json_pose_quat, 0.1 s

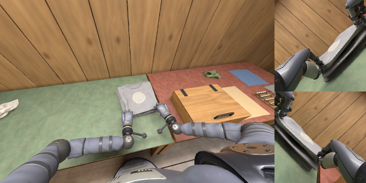R 484 -245 865, 70 3 -72, 68 28 67, 0, tips 17 37 125, 21 53 127, 2 50 126, -13 47 122, -27 49 109. L 475 -25 866, 70 3 -72, -70 23 -67, 1, tips 14 -35 124, 22 -51 126, 9 -51 127, -12 -48 122, -28 -49 109. Base. Head -12 48. Camera 127 -16 1498, 65 -14 -74, -21 -98 0
{"right": {"position": [0.484, -0.245, 0.865], "rotation": [0.291, 0.553, 0.743, 0.237], "gripper": 0.000, "thumb": [0.017, 0.037, 0.125], "index": [0.021, 0.053, 0.127], "middle": [0.002, 0.050, 0.126], "ring": [-0.013, 0.047, 0.122], "little": [-0.027, 0.049, 0.109]}, "left": {"position": [0.475, -0.025, 0.866], "rotation": [0.303, -0.580, 0.723, -0.222], "gripper": 0.001, "thumb": [0.014, -0.035, 0.124], "index": [0.022, -0.051, 0.126], "middle": [0.009, -0.051, 0.127], "ring": [-0.012, -0.048, 0.122], "little": [-0.028, -0.049, 0.109]}, "base": [0.000, 0.000, 0.000], "head": [-0.208, 0.838]}

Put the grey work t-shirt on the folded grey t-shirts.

{"right": {"position": [0.480, -0.246, 0.862], "rotation": [0.291, 0.554, 0.744, 0.236], "thumb": [0.019, 0.071, 0.107], "index": [0.019, 0.029, 0.115], "middle": [0.005, 0.039, 0.120]}, "left": {"position": [0.470, -0.025, 0.862], "rotation": [0.302, -0.579, 0.724, -0.221], "gripper": 0.000, "thumb": [0.019, -0.068, 0.108], "index": [0.019, -0.029, 0.116], "middle": [0.005, -0.039, 0.120], "ring": [-0.012, -0.047, 0.122]}}
